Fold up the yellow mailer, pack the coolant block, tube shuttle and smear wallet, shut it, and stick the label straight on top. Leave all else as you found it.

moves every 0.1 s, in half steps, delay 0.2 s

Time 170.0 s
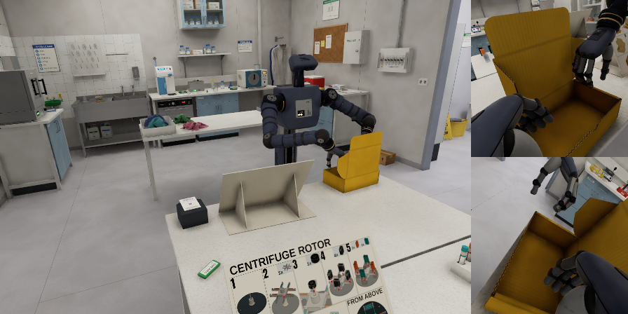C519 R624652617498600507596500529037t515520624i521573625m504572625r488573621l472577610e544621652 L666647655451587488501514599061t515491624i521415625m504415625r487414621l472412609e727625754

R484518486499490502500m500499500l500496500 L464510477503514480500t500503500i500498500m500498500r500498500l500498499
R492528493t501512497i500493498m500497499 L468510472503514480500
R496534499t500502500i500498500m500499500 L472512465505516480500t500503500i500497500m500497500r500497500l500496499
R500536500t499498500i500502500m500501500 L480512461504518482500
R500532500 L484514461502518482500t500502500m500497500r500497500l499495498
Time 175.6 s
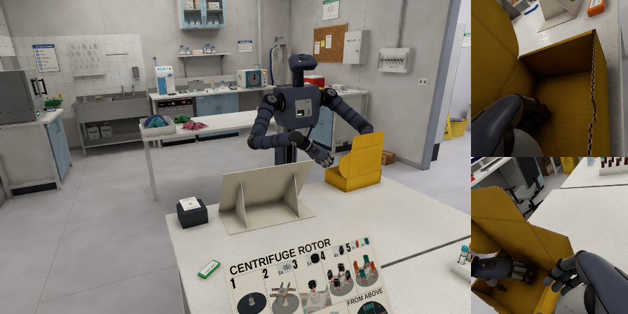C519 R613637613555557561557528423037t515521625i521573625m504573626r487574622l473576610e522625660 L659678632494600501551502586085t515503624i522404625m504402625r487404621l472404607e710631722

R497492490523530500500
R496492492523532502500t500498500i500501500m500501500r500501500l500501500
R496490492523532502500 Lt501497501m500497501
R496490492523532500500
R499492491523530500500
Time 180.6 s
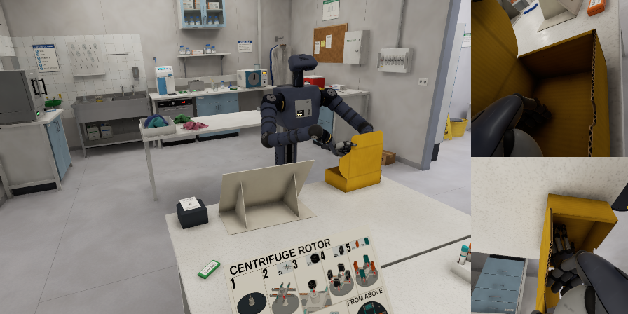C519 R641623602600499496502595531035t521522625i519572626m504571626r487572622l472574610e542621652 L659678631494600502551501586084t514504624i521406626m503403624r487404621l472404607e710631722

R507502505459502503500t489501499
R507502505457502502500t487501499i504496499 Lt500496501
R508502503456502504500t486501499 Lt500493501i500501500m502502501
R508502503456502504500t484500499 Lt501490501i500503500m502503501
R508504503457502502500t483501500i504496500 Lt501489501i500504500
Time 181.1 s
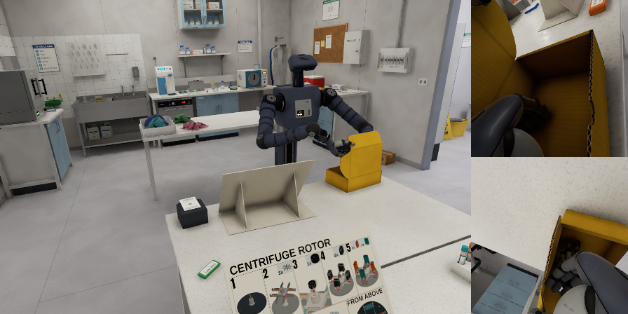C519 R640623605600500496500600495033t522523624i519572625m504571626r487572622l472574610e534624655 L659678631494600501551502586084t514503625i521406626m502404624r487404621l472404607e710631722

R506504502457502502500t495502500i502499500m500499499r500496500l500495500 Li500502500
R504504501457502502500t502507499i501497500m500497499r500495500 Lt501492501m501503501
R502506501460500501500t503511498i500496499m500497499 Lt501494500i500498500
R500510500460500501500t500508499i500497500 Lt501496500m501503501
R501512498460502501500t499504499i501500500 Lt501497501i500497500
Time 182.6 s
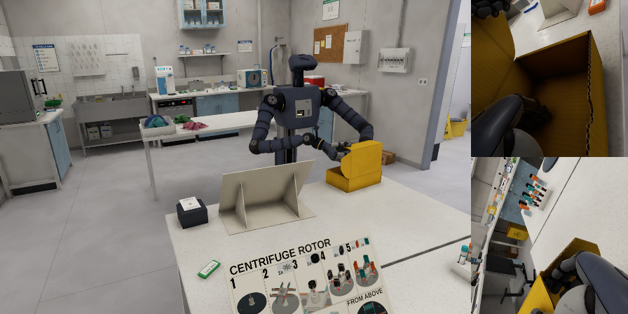C519 R640627609600500496496546411031t521523624i520569625m504570625r487567622l472569610e524635667 L660678631494600502551501586082t514502625i521407626m503403624r487404621l472404607e710631722

R498516493461502503500
R499516491463502504500t494501500 Lt501494500
R499518491463500502500i500501500 Li500499500
R498518493461500501500 Lt501495501
R498518495461502503500 Lt501496501i500499500m502503502
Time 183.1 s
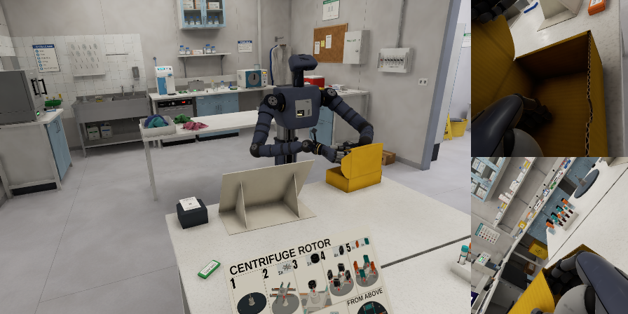C519 R640629609600500496496513401031t520524624i521571625m504568625r487572622l472574610e526642674 L660678632494600502551501586082t514502624i521408626m503402624r487404621l472404607e710631722

R498516495465502503500 Lt501497501i500499500
R497516497471502503500 Lm501502501
R498514495482500502500
Lt501495501i500501500
R500510489 Lt501494501m502503501
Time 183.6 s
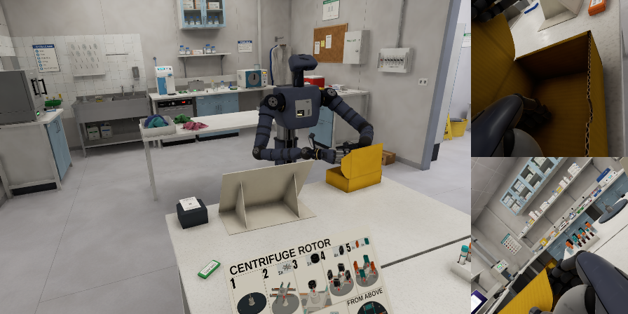C519 R639630610600500496496482402031t524524624i520572625m504568625r487571622l472574610e530650682 L660678631494600502551501586083t514502625i521406626m502403624r487404621l472404607e710631722

hold
R500510489502502501500
R494508487510502501500
R486506485521500501500
R476504479532500500500
R464502477537502498500e446452466
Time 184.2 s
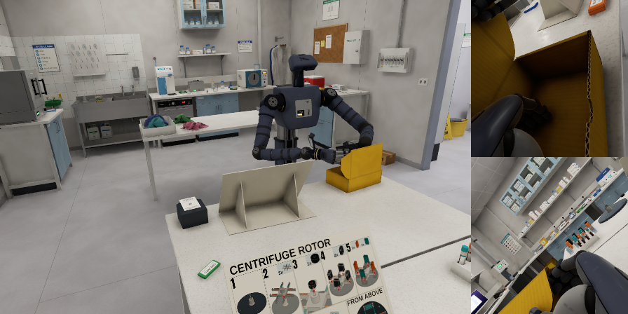C519 R638630609600499496496489401033t522522625i521572625m504569625r487571622l472574610e528648681 L660678632494600502551501586082t514502625i521407626m503402624r487404621l472404607e710631722

R438500478536502500500e423440471
R417498482533500503500t496500499m500501500
R431500486525496513500
R457502489517494523500t500498500i500501500m500502500r500502500l500501500
R476508485512494532500m500501500
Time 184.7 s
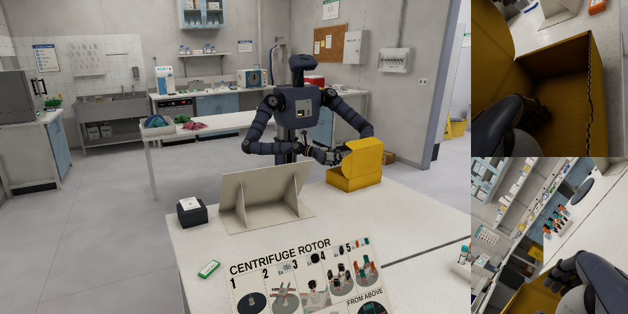C519 R624630606600502495495517401033t515523624i521571625m504571625r487572622l472574610e513636675 L660678631494600502551501586082t514502625i521407626m503403624r487404621l472404607e710631722

R482514479510492537500t500498500i500502500m500502500r500502500l500502500 Lt501495500
R482518473508490539500
R483520471506488536500t500497500i500503500m500503500r500503500l500503499
R487522470505484535500r500502500 Lt501496501i500499500
R490522469503482533500t500496500i500504500m500503500r500504500l500504500 Lm501502502
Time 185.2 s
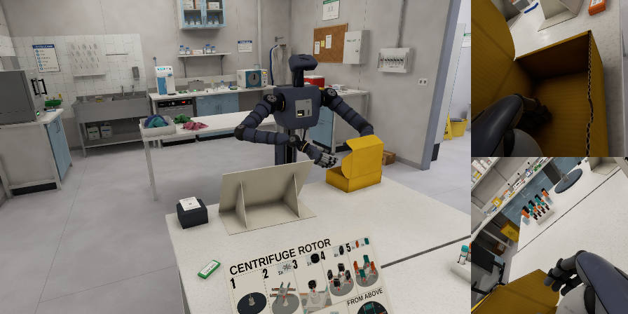C519 R617634601594534505496525403039t515520624i521574625m504574625r487575622l472576609e503607661 L660678631494600502551501586083t514503624i521407626m503403624r487404621l472404607e710631722

R487524464502478530500 Lt501497501i500499500
R485526457500474530500t500496500i500503500m500504500r500504500l500504500 Lm501501501
R491524448497472527500i500503500 Lt501498500
R498524444495472520500t500497500i500503500m500504500r500503500l500503500 Lt501497501
R513520445490474509500t500497500i500503500r500503500l500503500
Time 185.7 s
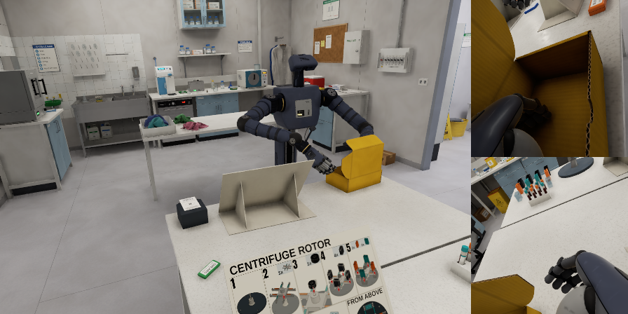C519 R612640593580556521507526404048t515515624i521578625m504579625r487579622l472581609e508596655 L660678631494600502551502586083t514503624i521406626m503403624r487404621l472404607e710631722

R526516450485476499500t500496500i500503500m500503500r500503500l500503500
R536512451482476490500i500503500m500503500r500503500l501503500 Lt501496500m501502501
R539508450481476483500t500497500i500503500m500503500r500503500l501503500 Lt501492500i500502500
R542506453481480476500t501497500i500503500m500503500r500503500 Lt501490501i500503500m501503501
R541504461481484474500l500501500 Lt501492501i500501500
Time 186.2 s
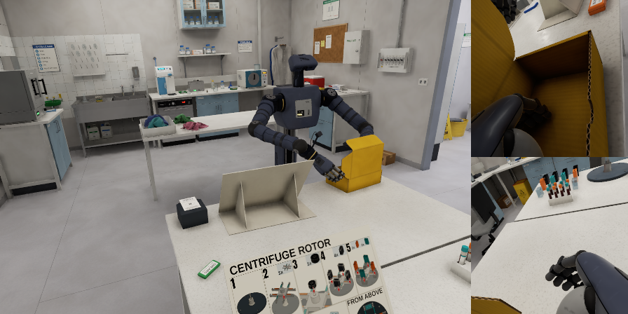C519 R619644579574559533532512406059t514510624i521584625m504584625r487584622l473587609e527606649 L660678631494600502551501586083t514503624i521406626m503403624r487404621l472404607e710631722

R527504478489490483500 Lt501494501i500499500m501503501
Lt501496501i500498500m501502502
hold
R499502496 Lt501497501i500499500
hold
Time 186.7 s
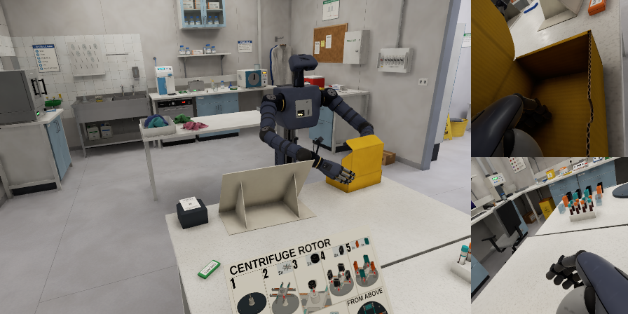C519 R624644574578553534540500408063t515508624i521585625m504586625r487586622l473588609e539612648 L660678631494600502551501586083t514503624i521406626m503403624r487404621l472404607e710631722

hold
Lt501495501i500501500m501502501
Lt501493501
R501502498 Lt501492501i500502500
Li500501500
R501504498 Lt501493501
Lt501494501i500499500
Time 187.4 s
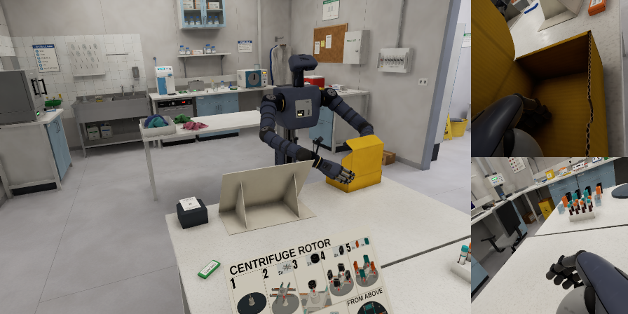C519 R624643574578553534540500408063t515508624i521586625m504586625r487586622l473588609e538612648 L660678631494600502551501586082t514503625i521407626m503403624r487404621l472404607e710631722

Lt501495500
Lt501496500
R512502502500498500500 Li500499500
R531502509499496502500 Lt501496501m501502501
R537502515499494502500 Lt501497501
R526502517 Li500499500
R510504527500498500500e473500505 Lm501501501
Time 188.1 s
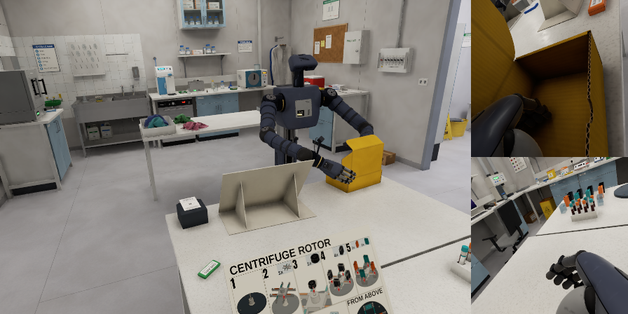C519 R628643576577553535542500409063t515508624i521586625m504586625r487586622l473588609e540612648 L660678631494600502551502586083t514503624i521406626m503403624r487404621l472404607e710631722

R493504538 Lt501498500
R488502547 Lt501497500
R491502550
R499502551t500499500
R506504551
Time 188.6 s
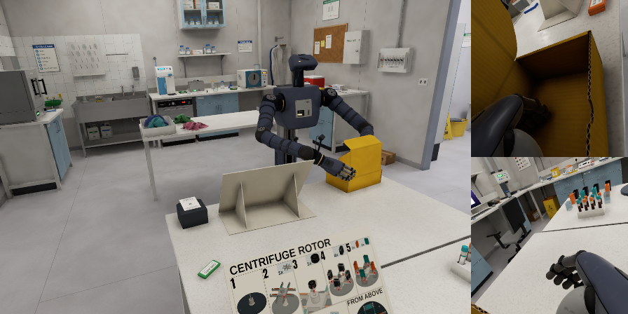C519 R629644584576554536543500410062t515509624i521586625m504586625r487586622l473588609e531612650 L659678631494600502551501586084t514504624i521405626m503404624r487404621l472404607e710631722

R515504548t502496500 Lt501497501
R524502540
R534502535t502493501e498486495
R543502530e510486491
R543500523t502497500i500498500m500498500r500498500l500498500e514488490
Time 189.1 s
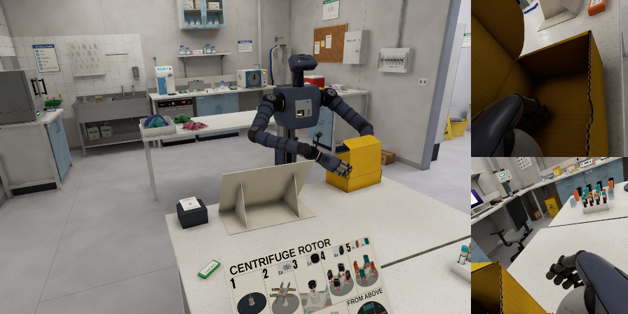C519 R631644598576553536543500410060t514511624i521586625m504586625r487586622l473588609e522611652 L659678631494600502551501586084t514504624i521405626m503404624r487404621l472404607e710631722

R535496516t503500500e514488490
R525494509t501502500i500496500m500495500r500496500l500496500
R520494505t501504500
R518498504t501504500i500495500m500495500r500495500l500495500
R516498501t501504500l500497500
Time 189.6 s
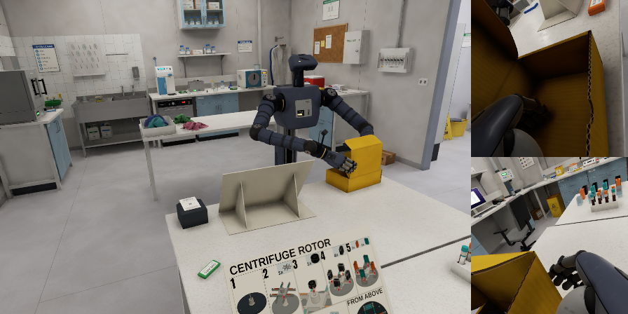C519 R639643603576553537543500410061t514507625i521583625m504583625r487584622l473585609e525608650 L659678631494600502551501586084t514503624i521405626m503404624r487404621l472404607e710631722

R517500500t501504500i500495500m500495500r500495500l500495500
R515502499t501500500i500499500m500499500r500495500l500496500
R514504496t502506500i500497500m500499500r500495500l500495500
R513504494t502506500i500498500
R513502492t502508500i500496500m500497500r500496500l500496500
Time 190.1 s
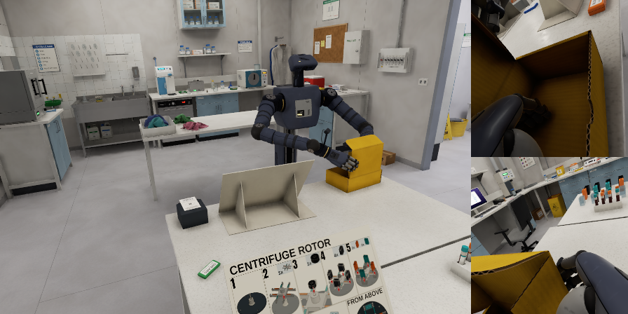C519 R643642605576553537543500410049t513512624i521577625m504577625r487577622l473578609e527607649 L659678631494600502551501586084t514503624i521405626m503404624r487404621l472404607e710631722

R512502491t501507499i500496499m500496499r500496500l500496500
R512504491t501506499i500496499m500496499r500496500l500496500
R509504493t501506500i500496500m500496500r500496500l500497500
R507502492l500498500
R507502492t500506499i500497500m500497500r500497500l500498500
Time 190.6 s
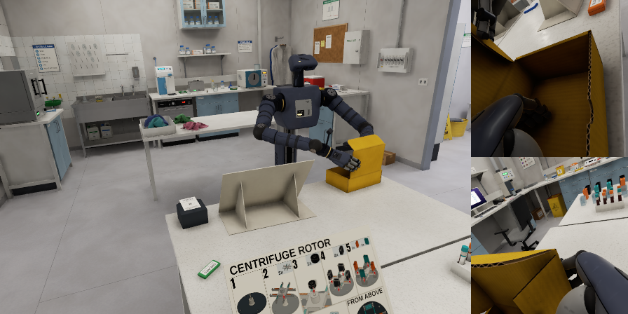C519 R645642604576553537543500410039t515519624i521572624m504573625r487571622l472572609e530608648 L659678631494600502551501586084t514503624i521405626m503404624r487404621l472404607e710631722

R507502492t500508499i500496500m500496500r500496500l500496500
R507504492t500509498i500495499
R507504492t500509498i500494499m500497499r500497500l500497500
R507504492t501509498i500494499m500496499r500497500l500497500
R507502492t501509498i500495499
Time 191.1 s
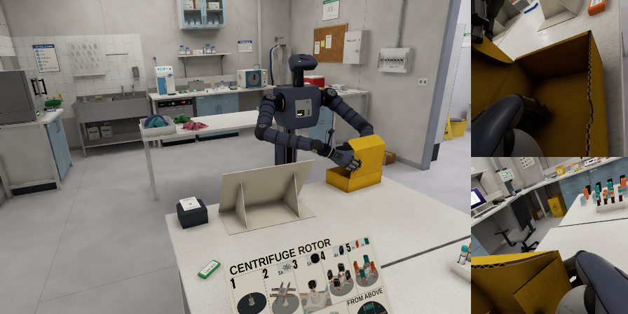C519 R647642602576553537543500410027t515525624i521567625m504567625r487565622l472567609e533608648 L659678631494600502551501586084t514503624i521405626m503404624r487404621l472404607e710631722

R507502492t501509498i500495499m500497499r500498500l500498500
Rt500509498i500495499m500497500r500498500l500498500
R505502493t500505499r500498500
Ri500496500r500498500l500498500
R502502494t500504500i500496500m500498500r500497500l500498500
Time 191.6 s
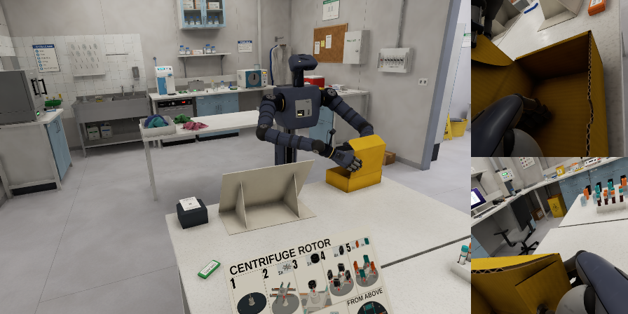C519 R648642601576553537543500410014t516533622i521561624m504563624r487562622l472563609e534609648 L659678631494600502551501586084t514503624i521405626m503404624r487404621l472404607e710631722

Rt500505500l500498500
Rt500506499i500496499m500497500r500497500l500497500
Rt500507498i500495499m500497500r500497500l500497500
Rl500497500
Rt500506499i500495499m500498500r500498499
